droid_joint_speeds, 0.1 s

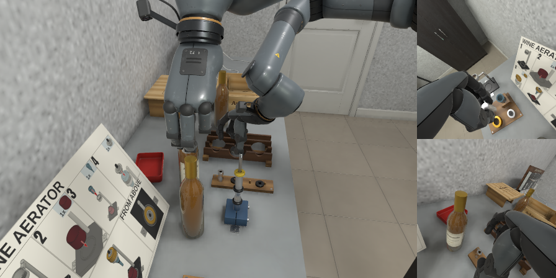R joints 70 62 -84 111 -136 90 -32, 523 -206 176, 29 9 -95, 32 -95 1, 32, tips 17 14 111, 27 79 113, 6 44 75, -13 41 67. L joints 117 34 -108 84 109 -91 144, 615 61 375, -2 -17 -98, -13 -98 17, 11, tips 17 -32 123, 25 -60 125, 6 -60 124, -14 -43 56. Torso joints 787. Camera 586 443 616, -1 -84 -54, -100 1 1

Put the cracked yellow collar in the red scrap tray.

[0.21, -0.13, 0.16, 0.38, 0.06, 0.34, 0.25, 0.72, 0.000, -0.033, 0.034, 0.007, 0.047, 0.043, 0.000, -0.006, -0.015, 0.000, 0.000, 0.000, 0.00, 0.01, 0.00, 0.00, 0.00, 0.00, 0.00, 1.00, 0.000, 0.000, 0.000, 0.000, 0.000, 0.000, 0.000, 0.000, 0.000, 0.000, 0.000, 0.000, 0.000]
